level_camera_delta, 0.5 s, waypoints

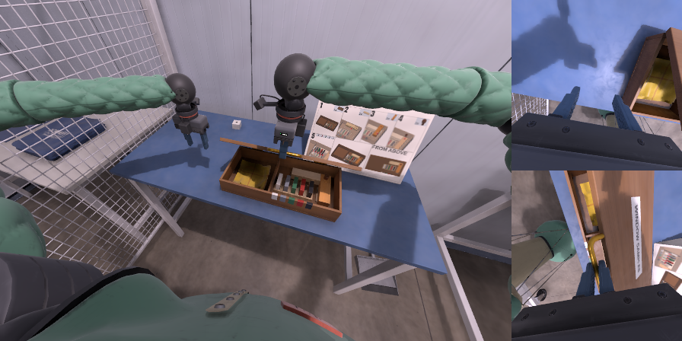R 84 345 382, 1 100 0, 31 -1 95, 9. L -226 428 525, 0 100 0, 95 0 -32, 60. Base. Head 12 48. Camera 589, 0 74 67, 100 0 0

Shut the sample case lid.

R484591448499500500498 L500500500
